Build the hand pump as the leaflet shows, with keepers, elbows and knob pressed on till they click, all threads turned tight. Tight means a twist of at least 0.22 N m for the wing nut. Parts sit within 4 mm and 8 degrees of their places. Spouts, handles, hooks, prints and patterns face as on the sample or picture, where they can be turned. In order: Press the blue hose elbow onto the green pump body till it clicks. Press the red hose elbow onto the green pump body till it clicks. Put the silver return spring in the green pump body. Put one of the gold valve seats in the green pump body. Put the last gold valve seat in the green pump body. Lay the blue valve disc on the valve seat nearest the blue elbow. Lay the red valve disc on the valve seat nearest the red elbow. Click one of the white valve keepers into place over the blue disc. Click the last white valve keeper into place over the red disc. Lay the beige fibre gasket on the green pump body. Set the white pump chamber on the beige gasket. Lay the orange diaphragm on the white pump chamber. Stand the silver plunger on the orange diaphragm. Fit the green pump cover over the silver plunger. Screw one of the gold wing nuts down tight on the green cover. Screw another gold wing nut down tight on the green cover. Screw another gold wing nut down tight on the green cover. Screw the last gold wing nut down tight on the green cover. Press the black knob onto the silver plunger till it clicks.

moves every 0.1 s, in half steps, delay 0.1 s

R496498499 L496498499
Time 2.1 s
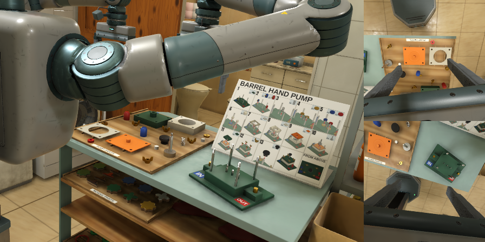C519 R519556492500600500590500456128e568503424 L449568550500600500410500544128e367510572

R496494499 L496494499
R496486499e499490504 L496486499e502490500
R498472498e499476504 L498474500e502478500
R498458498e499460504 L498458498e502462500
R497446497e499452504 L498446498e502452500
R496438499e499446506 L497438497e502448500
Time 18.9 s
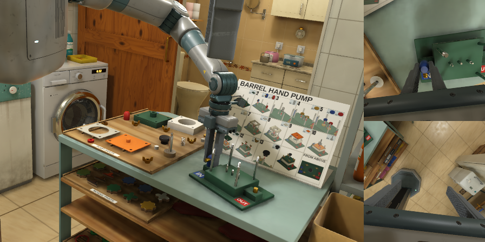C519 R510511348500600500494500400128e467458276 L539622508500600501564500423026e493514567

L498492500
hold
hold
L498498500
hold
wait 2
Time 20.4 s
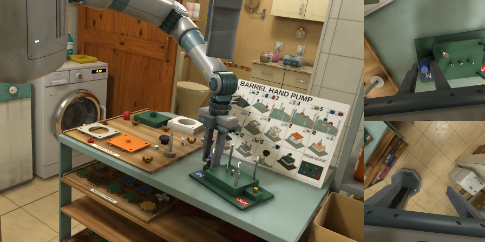C519 R510511348500600500494500400128e467457276 L538622508500600501564500423037e493514567

L498468500
L498442502
L493420505498500500504
L481422522
L463440545
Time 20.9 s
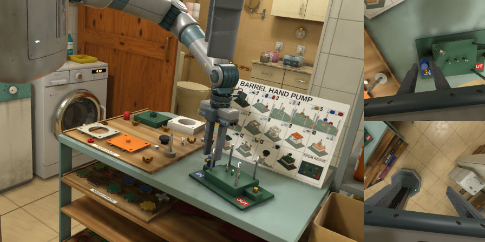C519 R510511348500600500494500400128e467457276 L539615509500600500564500423039e491510569

L438470574
L420490599
L406502616500498500500e383474564
L400506623
L400506625
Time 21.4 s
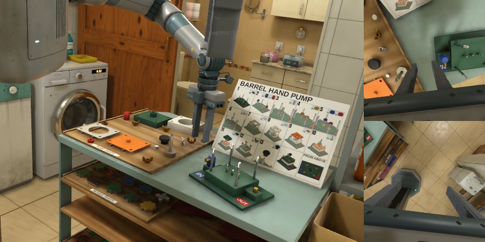C519 R510511348500600500494500400128e467458276 L526607524500600500564500423041e473504581

L400506625500498502500
L400508627
L400506625
L398506625502498500500
L400506625
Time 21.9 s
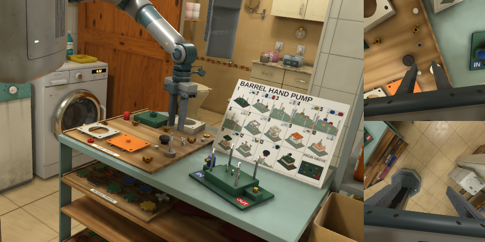C519 R510511348500600500494500400128e467458276 L506609551500600499565500424041e444498591

L398506625502496500500
L400506625e393470500
L400506625e398474496
L400506625
L400506625500498500500
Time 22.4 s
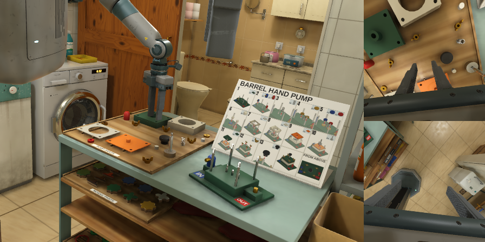C519 R510511348500600500494500400128e467458276 L485611578500600500566500425041e419491592

L398506625
L400506623e441484489
L404504618502498500500e447490488
L417504604e461498491
L432506583502498500500e475504494
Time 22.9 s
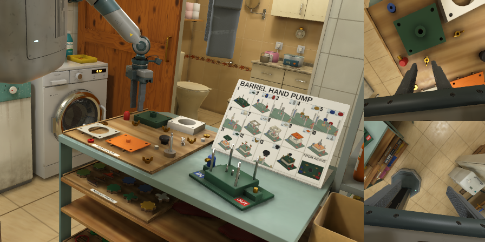C519 R510511348500600500494500400128e467458276 L464613605500600499567500426041e404487590

L457512556e492504498
L475522529e506508501
L489522512
L496514501
hold
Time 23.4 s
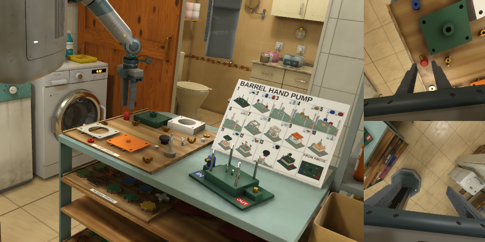C519 R510511348500600500494500400128e467458276 L455616617500600500568500426041e402488590

hold
hold
hold
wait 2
L498498498
hold
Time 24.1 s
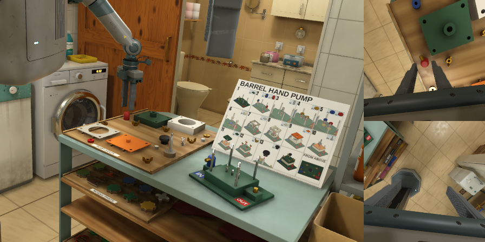C519 R510511348500600500494500400128e467458276 L455617617500600500568500426041e402489590

hold
L497506495500496500500
L497518495500494500500
L497534495
L498544498
L497542497
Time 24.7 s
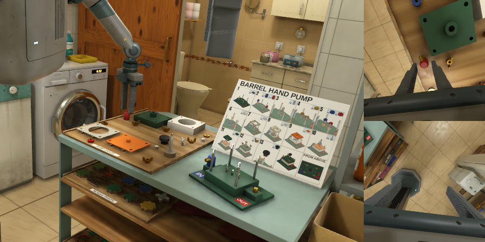C519 R510511348500600500494500400128e467458276 L455621617499600500570500428041e404489590

L498534498
hold
L498506498500500498460
hold
hold
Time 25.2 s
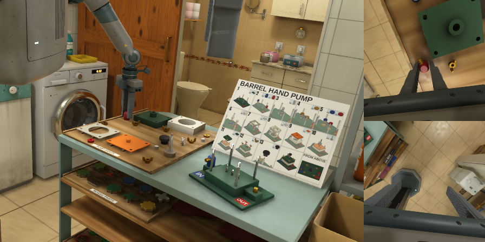C519 R510511348500600500494500400128e467458276 L455627617500600500570500428025e410492591

hold
L498496498
L498482498
L498462498
L502430492500504500500
L510402484500510500500
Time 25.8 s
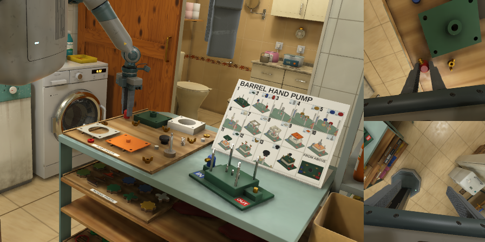C519 R510511348500600500494500400128e467458276 L455624617500600500570500428025e408491591

L522386464500522500500
L539388445500536500500e456462486
L558414425500552500500e483478494
L569444411500564502500e512492503
L578470401498570502500e535504510
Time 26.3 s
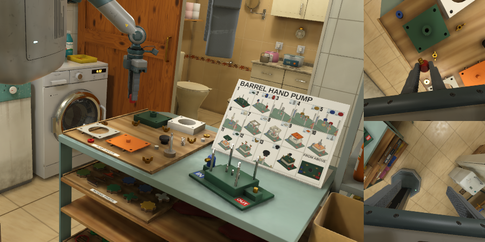C519 R510511348500600500494500400128e467458276 L462603607500600501551501414025e398483588

L581484397498572500500e546512513
L579490397498570500500e552514514
L579490397498570500500e564520515
L577490396500570500500e571524514
L579490397500572500500
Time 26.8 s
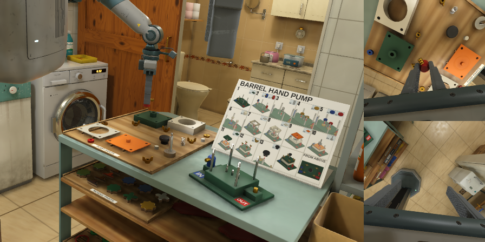C519 R510511348500600500494500400128e467457276 L479600586499600500501500400025e407485590

L577492396500572500500
L579490397498572500500
L578490399498570500500
L578490399498570500500
L576490398498570498500
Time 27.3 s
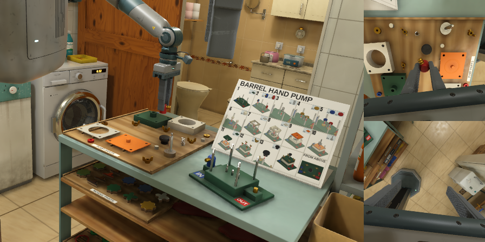C519 R510511348500600500494500400128e467457276 L496598564499600500450500413025e424490593

L577490396498570498500
L579490397500570498500
L577490396500572500500
L578490399500572500500
L578490399500570500500e620528468
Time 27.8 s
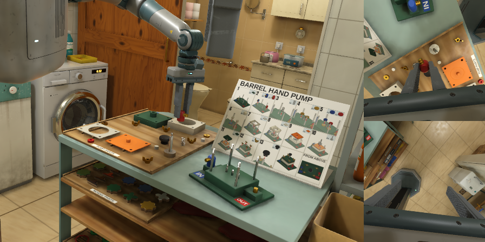C519 R510511348500600500494500400128e467457276 L513596542500600500413500450025e447498590

L578490399500570498500
L579490397500570498500
L576490398500572500500
L576490398500570500500
L578490399500570500500
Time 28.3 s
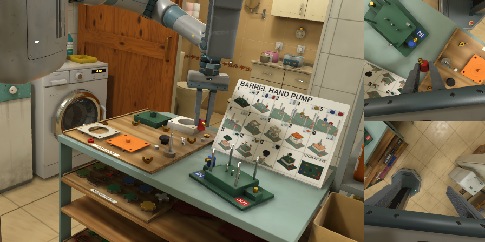C519 R510511348500600500494500400128e467458276 L530595521500600500400500501025e472504582

L578490399498570498500
L578490399500572498500
L576490398500572498500
L579490397500572498500e602500412
L578492399500570500500
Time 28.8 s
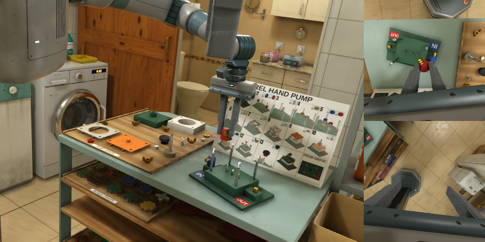C519 R510511348500600500494500400128e467458276 L547593499500600500414500551025e494507567

L578496401500570500500
L573502404500566500500
L565522414498560498500
L556542426498552498500
L541564448498540498500
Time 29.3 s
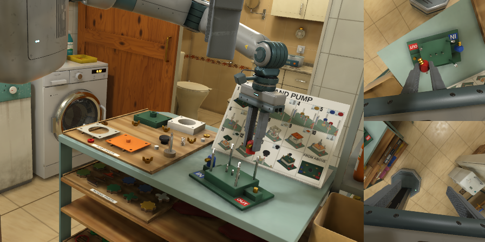C519 R510511348500600500494500400128e467457276 L563595479499600500448500585025e513508547

L529576463500528498500
L517580479500516498500
L507576487498510498500
L503564497
L498552500
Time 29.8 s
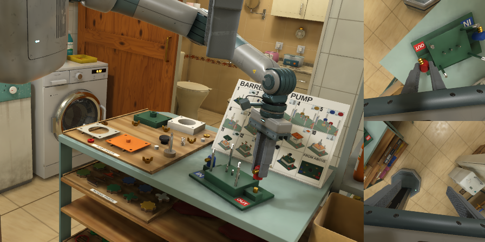C519 R510511348500600500494500400128e467457276 L568611472500600500464500593025e518517536

L498530502
L498514502
hold
hold
hold
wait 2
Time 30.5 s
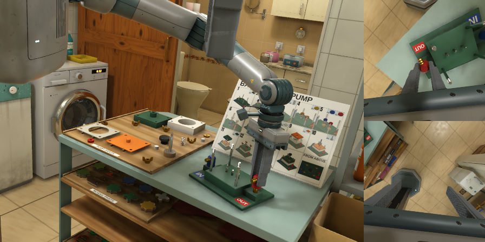C519 R510511348500600500494500400128e467457276 L568616472500600500464501593025e517520535

hold
L497498503
L497498503502500500500
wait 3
L498504502
L500510502
L500518502
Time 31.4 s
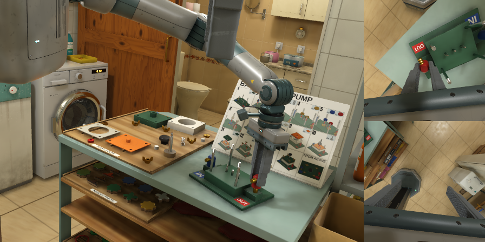C519 R510511348500600500494500400128e467457276 L568617472500600500464500593025e518520535

L498520500
L498522500
L498524500
L498522502
L498526502
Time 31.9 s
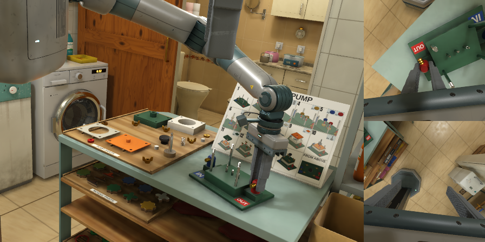C519 R510511348500600500494500400128e467457276 L569621472500600501464499593025e518523533

L498534502
L498540502
L498540502
hold
L497528503
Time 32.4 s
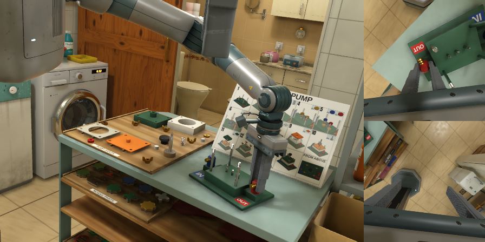C519 R509511348500600500494500400128e467457276 L568621472501600501464500593025e518523532

L497516503
L497506503
L498498502
L498496502
hold
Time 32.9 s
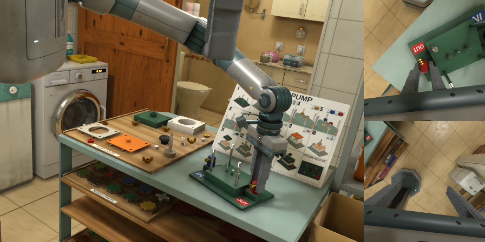C519 R510511348500600500494500400128e467458276 L569621472500600500464500593025e517523533

hold
hold
hold
L498496502500498502512
L498494502
L498480502
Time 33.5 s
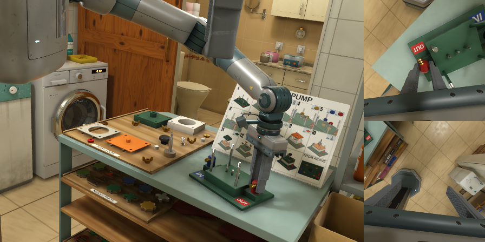C519 R510511348500600500494500400128e467457276 L569621472500600500464500593037e517523533

L496462501
L492428508498498500500
L485400521500494500493
L471388549500484500500e480438561
L455396574500474500500e461436583
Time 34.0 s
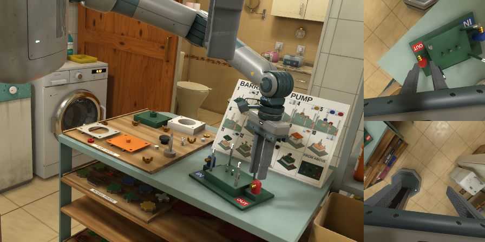C519 R510511348500600500494500400128e467457276 L567609474500600500462500592030e517518537

L436426602500464500500
L426458621500456502500
L419484629500454502500
L419496631500452502500
L419502631500452502500
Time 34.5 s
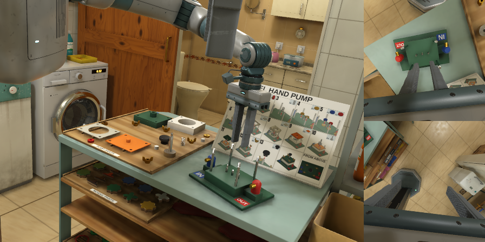C519 R510511348500600500494500400128e467457276 L554597497500600500438500578030e503508558

L419502631500452502500
L419502629500452502500
L419502629500454500500
L418502629502452500500
L419502629502454500500
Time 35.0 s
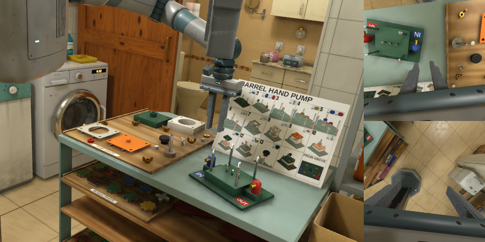C519 R510511348500600500494500400128e467457276 L538597524500600499414500552030e479506578

L419504629502452500500
L422510626500454500500
L429530613500458500500
L439554597500466502500
L455578570500474502500
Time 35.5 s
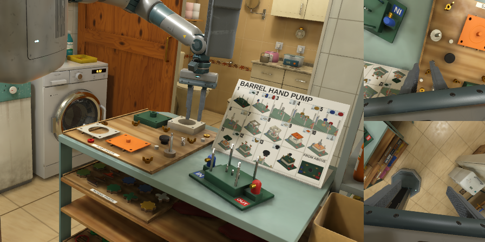C519 R510511348500600500494500400128e467458276 L522601551500600500402500520030e454501589

L471588547500484500500
L483580523
L490562510502496498500
L496534501
hold
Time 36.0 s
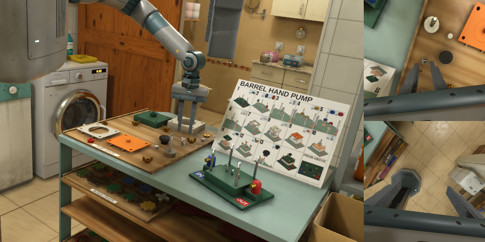C519 R510511348500600500494500400128e467458276 L517617559500600500401500511030e451503589

L498500498500500500500
Le511494498
hold
hold
hold
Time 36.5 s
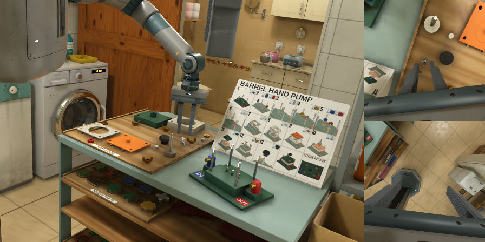C519 R510511348500600500494500400128e467457276 L517618559500600500401500510030e452503589

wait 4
L497498497
hold
hold
hold
L498510498
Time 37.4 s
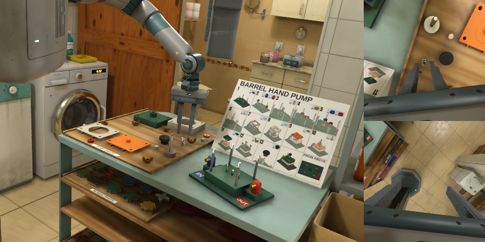C519 R510511348500600500494500400128e467457276 L517618559500600500401500510030e453503589

L498522498
L498534498
L500540498
L500538498
L498532500
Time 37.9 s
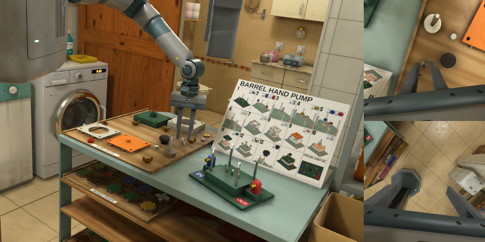C519 R510511348500600500494500400128e467457276 L517624559499600500401500510030e455505588

L496518499
L498508500500500498482
hold
hold
hold
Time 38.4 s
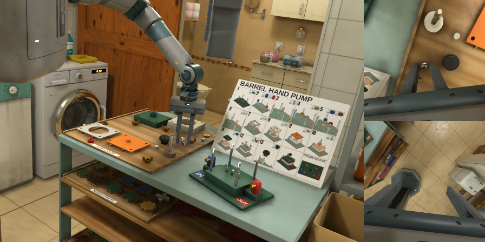C519 R510511348500600500494500400128e467457276 L517628559500600500401500510030e457507587

hold
hold
L498494498
L498482498500500500497
L502462492500498500500
L509438477500494500500
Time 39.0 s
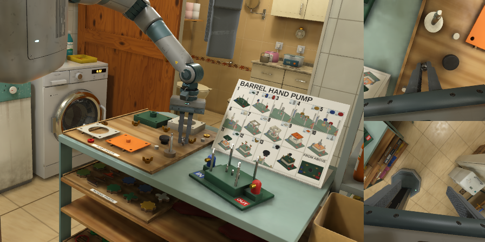C519 R510511348500600500494500400128e467457276 L517626559500600500401500510014e456506587

L522418456500486500500
L540420425500476500500
L554430397500466500500
L562444379500462500500
L568448372500458500500
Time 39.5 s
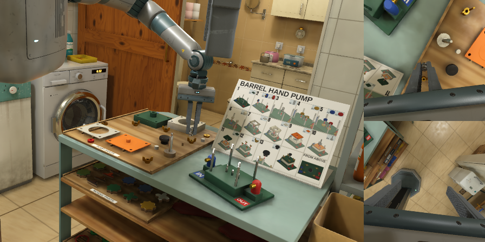C519 R510511348500600500494500400128e467457276 L524612546500600500400500495014e458504587

L568452370500458500500e605514454
L566452369500458500500
L566452371500458500500
L566452371500458500500
L567456374500458500500
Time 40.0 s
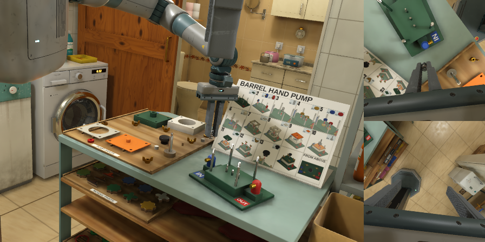C519 R510511348500600500494500400128e467457276 L538602518500600500406500465014e479507577

L565466375500460500500
L558492388500464500500
L548522404500468500500e579524423
L534552432498478498500
L520568457498486498500
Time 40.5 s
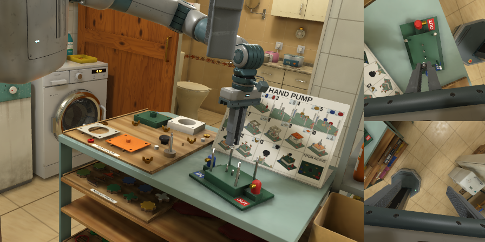C519 R510511348500600500494500400128e467457276 L551599494499600500419499441014e500511561

L509568479
L502556492500496500500
L500532498
L498514500
hold
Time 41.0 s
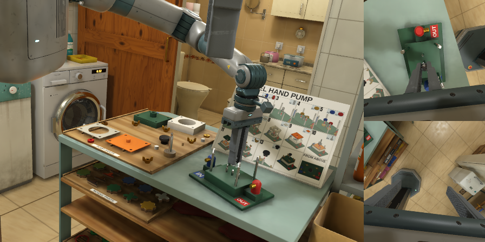C519 R510511348500600500494500400128e467457276 L554611490499600500422500437014e504518554

hold
hold
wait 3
L499500504
hold
hold
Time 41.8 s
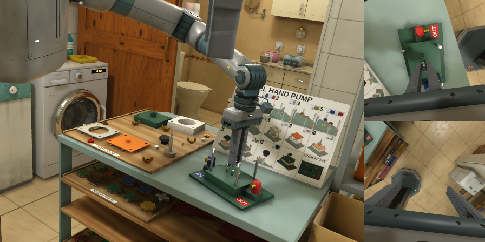C519 R510511348500600500494500400128e467457276 L554612490500600500422500437014e504518555

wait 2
L496504499
L496514499
L496524501
L496532501
L498532502
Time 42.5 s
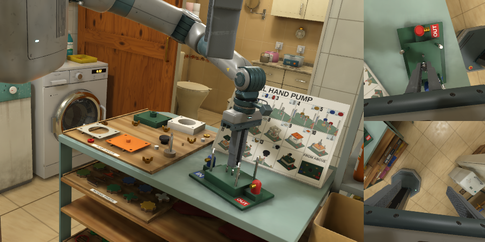C519 R510511348500600500494500400128e467457276 L553614490499600500422500437014e504519554

L498528500
hold
L496508499
L498500500
hold
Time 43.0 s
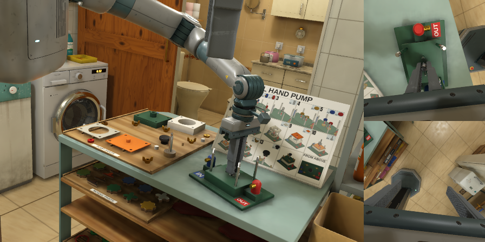C519 R510511348500600500494500400128e467457276 L553619490499600500422500437014e504522553

hold
L498498500500500500512
hold
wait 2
L498490502
L498474502
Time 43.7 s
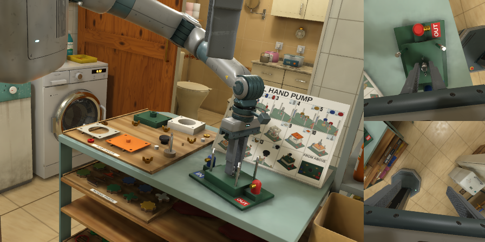C519 R510511348500600500494500400128e467457276 L553619490499600500422500437026e504522553

L497446503
L497414503
L494392519500500500514
L488384542e475436546
L479404575500498500500e456440560
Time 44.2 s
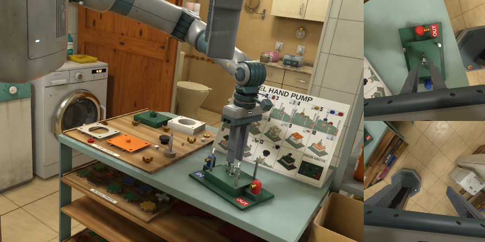C519 R510511348500600500494500400128e467457276 L553607491500600500422500437040e503517556

L471438608
L464480633
L461512647500498502500
L460532651500496500500
L462538651500496500500
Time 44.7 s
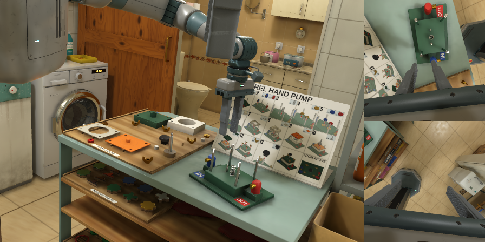C519 R510511348500600500494500400128e467457276 L548596513500600500423500436040e489508571

L462540649
L462538649500498500500
L460538651502496500500
L462538651e434486530
L468540651502496500500e450486522
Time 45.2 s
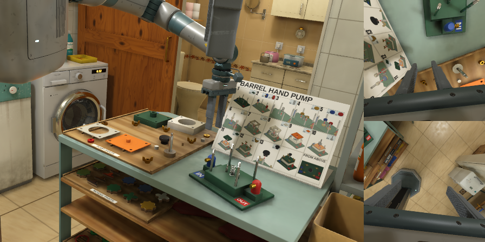C519 R510511348500600500494500400128e467457276 L540604545500600499425499434040e470506583

L478540651
L495538649500496500500
L513538640
L526540619
L531546589502498498500
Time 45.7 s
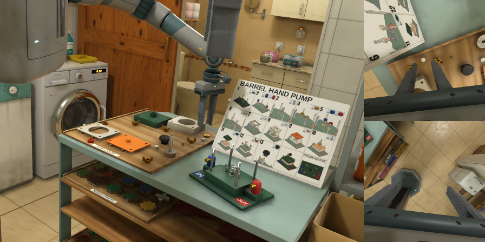C519 R510511348500600500494500400128e467458276 L537613578499600499426499432040e463506585

L526550555
L516548528
L508538510
hold
hold
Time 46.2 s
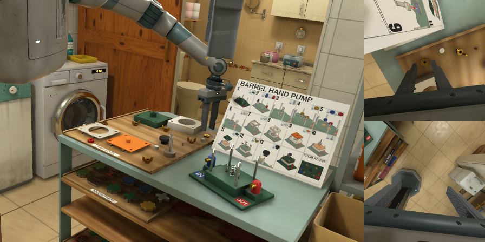C519 R510511348500600500494500400128e467458276 L543623591499600499427499432040e470512581

hold
hold
hold
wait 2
L499496494
hold
